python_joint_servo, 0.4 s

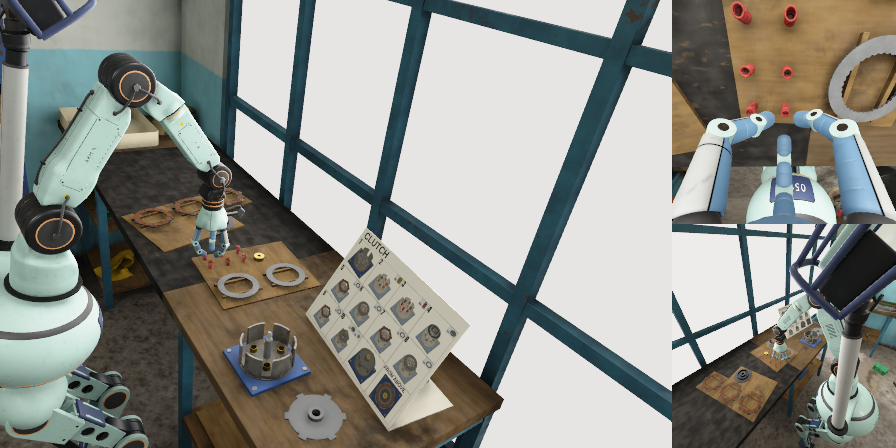R joints -4 16 121 -1 34 125, 381 27 69, -1 0 -100, -50 -87 1, 26, tips 0 -21 146, 18 10 146, -18 11 146. Torso joints 240. Base. Camera -160 -1184 922, 56 68 -48, 81 -57 15
arm.servo_j([-0.069, 0.274, 2.113, -0.024, 0.601, 2.181])
arm.gripper.move(0.026)
arm.move_thumb(0.000, -0.021, 0.146)
arm.move_index(0.018, 0.010, 0.146)
arm.move_middle(-0.018, 0.011, 0.146)
torso.move(0.240)
base.move(0.000, 0.000, 0.000)

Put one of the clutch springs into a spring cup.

arm.servo_j([-0.065, 0.307, 2.114, -0.023, 0.567, 2.177])
arm.move_thumb(0.000, -0.020, 0.146)
arm.move_middle(-0.018, 0.010, 0.146)
